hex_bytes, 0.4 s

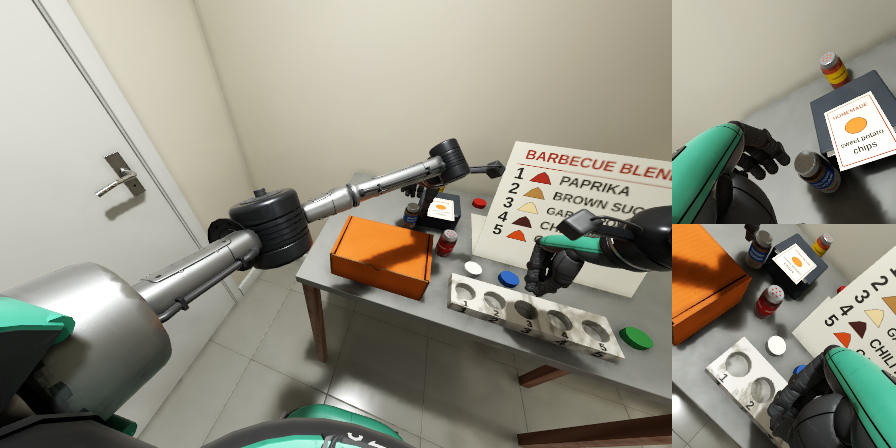R 351 359 208, -5 97 -22, 15 23 96, 0, tips 14 42 123, 21 51 126, 4 51 125, -13 51 122, -28 53 109. L 227 389 489, 1 100 8, -7 8 -99, 58, tips 15 -10 124, 21 -83 125, 4 -83 125, -12 -84 122, -28 -86 110. Base. Head 14 41. Camera 532, -1 69 72, 100 1 0

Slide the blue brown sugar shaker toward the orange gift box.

800800800800800800FFF800800800800800800800800800800800800800800800800800800800800800655800800800800800800800800800800800800800800800A9F800800800800
